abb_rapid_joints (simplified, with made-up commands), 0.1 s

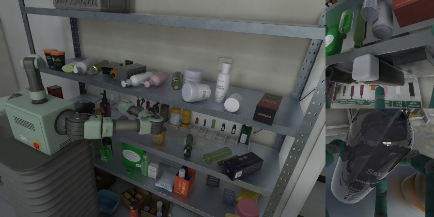R joints 81 49 -87 124 69 -119 -117, 580 -282 1091, 74 -31 -59, -53 -81 -25, 63, tips 0 -59 146, 24 17 144, -24 17 145. L joints -47 66 50 139 102 -83 -34, 327 394 1027, 46 -24 -85, 2 96 -27, 142, tips 0 82 147, 71 -41 147, -71 -41 147. Torso joints 451. Base. Camera -486 -884 1766, 81 38 -44, 45 -89 5
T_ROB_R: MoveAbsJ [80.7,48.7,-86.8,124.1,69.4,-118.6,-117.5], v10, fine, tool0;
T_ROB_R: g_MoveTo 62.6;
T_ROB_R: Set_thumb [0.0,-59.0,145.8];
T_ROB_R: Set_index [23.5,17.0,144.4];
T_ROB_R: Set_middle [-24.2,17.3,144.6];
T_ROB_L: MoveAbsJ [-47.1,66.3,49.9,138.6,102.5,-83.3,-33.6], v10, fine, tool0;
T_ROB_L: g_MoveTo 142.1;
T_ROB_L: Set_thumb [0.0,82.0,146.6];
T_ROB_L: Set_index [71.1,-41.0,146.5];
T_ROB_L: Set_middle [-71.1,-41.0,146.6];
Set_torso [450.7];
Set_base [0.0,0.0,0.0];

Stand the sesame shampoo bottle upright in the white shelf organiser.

T_ROB_R: MoveAbsJ [79.0,40.9,-90.2,113.8,53.2,-115.3,-124.1], v500, fine, tool0;
T_ROB_R: g_MoveTo 47.4;
T_ROB_R: Set_thumb [0.0,-14.6,135.0];
T_ROB_R: Set_index [17.9,-9.8,136.1];
T_ROB_R: Set_middle [-17.8,-10.3,135.9];
T_ROB_L: MoveAbsJ [-47.1,66.2,50.0,138.6,102.5,-83.4,-33.7], v10, fine, tool0;
Set_base [-0.1,-0.1,0.0];
